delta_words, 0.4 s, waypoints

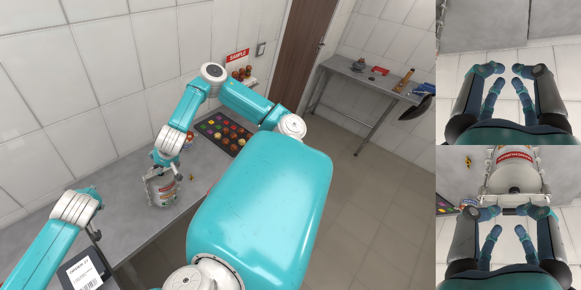R -157 619 524, -26 89 39, -94 -33 12, 34, tips 0 -24 123, 24 0 123, 0 24 123, -24 0 123. L -349 606 351, -36 76 54, -28 47 -84, 20, tips 0 17 123, 16 0 123, 0 -16 123, -16 0 123. Base. Camera 863, 4 70 71, 100 -6 0

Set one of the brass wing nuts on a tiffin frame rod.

R right 73 down 6 away 40 tipnear 13 cw 7 tipright 7 open 1t500500500i501500500m500500500r500500500 L away 1 close 1t500500500i500500500m500500500r500500500 B500500500
